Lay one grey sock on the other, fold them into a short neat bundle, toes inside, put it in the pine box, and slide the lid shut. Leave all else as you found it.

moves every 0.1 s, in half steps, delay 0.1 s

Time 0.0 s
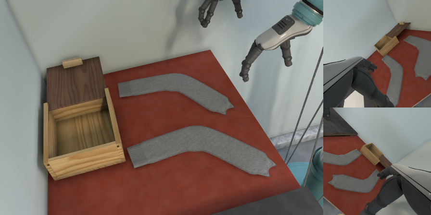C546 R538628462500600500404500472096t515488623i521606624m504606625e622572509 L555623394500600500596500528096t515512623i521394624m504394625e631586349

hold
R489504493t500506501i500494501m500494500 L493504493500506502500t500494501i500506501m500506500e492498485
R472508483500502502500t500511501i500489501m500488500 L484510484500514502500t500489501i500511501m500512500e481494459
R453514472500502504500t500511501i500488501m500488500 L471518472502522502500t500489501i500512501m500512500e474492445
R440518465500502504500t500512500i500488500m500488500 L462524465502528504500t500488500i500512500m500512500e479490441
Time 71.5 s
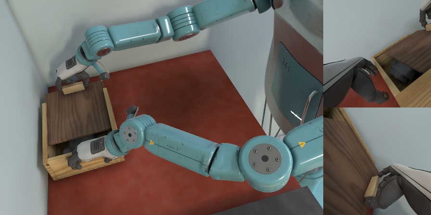C546 R417664436486593533402492480040t517514624i522593626m505544623e508631464 L440674369475594521596521521060t515491624i521415625m504416625e540629330

R511498453
R510498465
R507498477
R504498486 Li500501501
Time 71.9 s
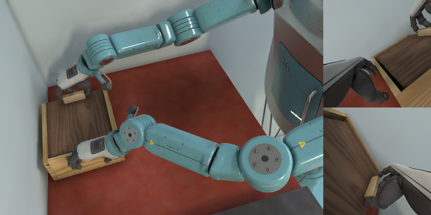C546 R419664426485593533402492480040t517514624i522593626m505544623e508631458 L440674369475594521596521520060t515491624i522416625m504416625e540629330

hold
Li500500501
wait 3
R501498494
R501498492 Li501500499
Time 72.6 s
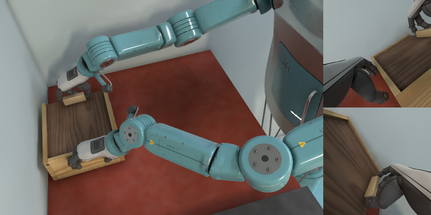C546 R420664425485593533402492480040t516514624i522593626m505544623e508631457 L440674369475594521596521520060t515491624i521416626m504416625e540629330

R503496490
R503496490
R503498488 Li501499500
R501498488
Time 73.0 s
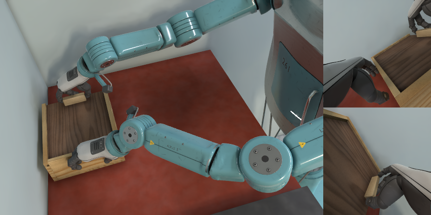C546 R420664424486593533402492480040t516514624i522593626m505544623e509631456 L440674368475594521596521521060t515491624i521417625m504416625e541629329

R502496486
R502496486498496502500
R504496484
R500500502500500502500 L500500500500500500500i503499501
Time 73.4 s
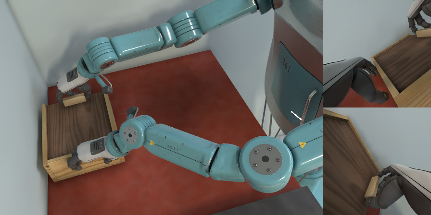C546 R420664423485593533402492480040t516514624i522593626m505544623e509631455 L440674368474594521595521521060t515491624i520416625m504416625e541629329

hold
hold
R500498500 Li502499500
Rt500520497i498484501m500496498
hold
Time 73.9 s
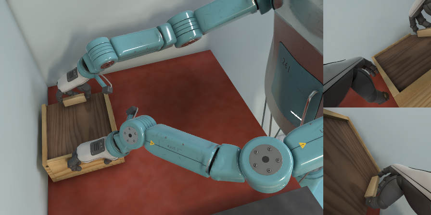C546 R420664424486593533402492481039t516514624i522593626m505544623e509631456 L440674367474594521595521522060t515491624i522416626m504416625e541629329

Li501499500
R500496498500496502500t500511499i499491501m500498499
Rt500501500i500499500m500499500 L502496498
Rt500499500i500501500m500501500 L503496494i500500499
R500496498t500498500i500501500m500502500 L503494492
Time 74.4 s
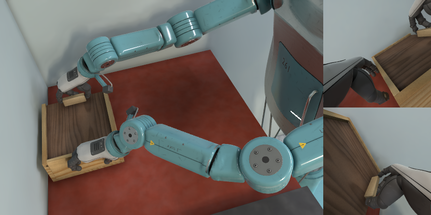C546 R420664424485593533402491480041t517513625i522595626m505544624e509631456 L440674367475594521595521521061t515491624i522415626m504416625e541629329

Rt500498500i500502500m500503500 L503496492i499500500
R500498500t500498500i500502500m500503500 L501496490i499500500
R500490500t499494500i500505500m500513501 L501486490
R500470500t499490500i500507499m501525502 L503466488
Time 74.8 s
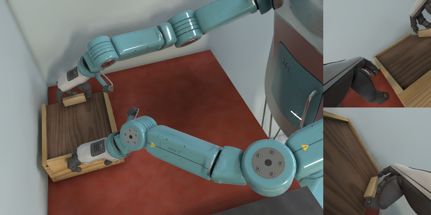C546 R420663423484593533403491479047t517511625i522598626m505547624e509631456 L440673366475594521595521521061t515491624i522415625m504416625e541629327

R504448500t499486500i500507499m501537500 L508442487
R509432505t499485500i499504499m500540499 L514424485
R525428509t500491499m499525500 L529416491
R549438516500500500500t500497500m499517500 L552422500e516470448
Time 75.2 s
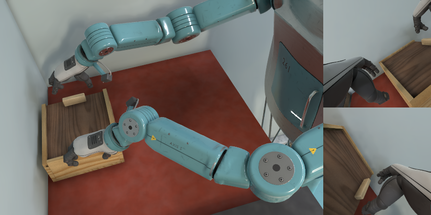C546 R422652424484593533403491479087t515495625i521605624m505589625e507628457 L442660363474594521595521521060t515491624i521415625m504416625e542625322

R568452518 L570432508e521474444
R576462521m500504500 L577442515
R568470518t500501500 L571452514
R555476514 L557464511
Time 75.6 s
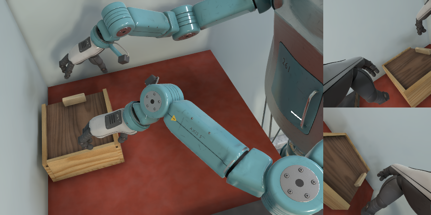C546 R435641427483593532403490479093t515494625i521605624m504599625e508631466 L457646365474594521595522521060t515491624i521415625m504416625e545620312

R537484510 L537478508
L516490504
R504500502
L500500500
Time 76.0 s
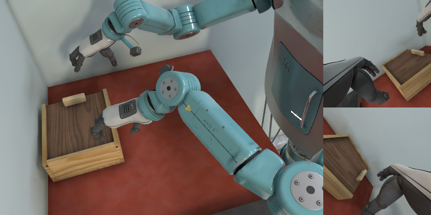C546 R442639429484593533403490479093t515494624i521605624m504599625e509633469 L463641366474594521595521521060t515491624i521415625m504416625e547618308

R500500500i500499500
Ri500498501
Ri500497501
Ri500496501
Ri500496500
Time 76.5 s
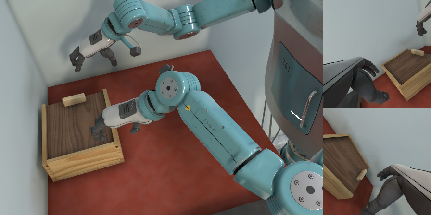C546 R442639429484593533403491479092t515494624i521604625m504599625e509633469 L463641366475594521595521521060t515491624i521415625m504416625e547618308

Ri500497500
hold
hold
hold
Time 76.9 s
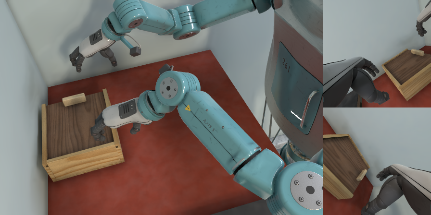C546 R442639429484593533403491479090t515495624i521599625m504599625e509633469 L463641366475594521595521521060t515491624i521415625m504416625e547618308

hold
hold
hold
hold
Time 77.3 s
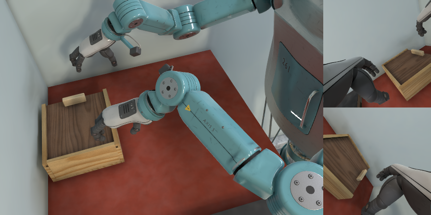C546 R442639429484593533403491479090t515495624i521599625m504599625e509633469 L463642366475594521595521521060t515491624i521415625m504416625e547618308

hold
hold
hold
hold
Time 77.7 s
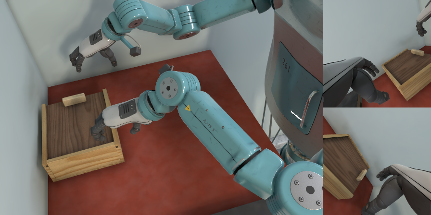C546 R442639429484593533403491479090t515495624i521599625m504599625e509633469 L463642366475594521595521521060t515491624i521415625m504416625e547618308

done
